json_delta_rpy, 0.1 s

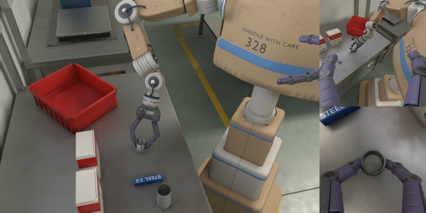R 394 -321 37, 56 11 -82, 19 -98 0, 33, tips 0 -25 146, 0 25 147. L 298 70 494, -12 -90 -42, -97 2 25, 126, tips 0 75 146, 0 -74 147. Camera 939 106 860, -62 -40 -68, -54 84 0

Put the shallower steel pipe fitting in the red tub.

{"right": {"position": {"x": -1.3, "y": -18.2, "z": 12.6}, "rotation": {"roll": 0.0, "pitch": 0.0, "yaw": -2.2}, "grip": 0.14, "index": {"index_x": 0.0, "index_y": -2.0, "index_z": -1.1}}, "left": {"position": {"x": -0.3, "y": -0.3, "z": 0.1}}}
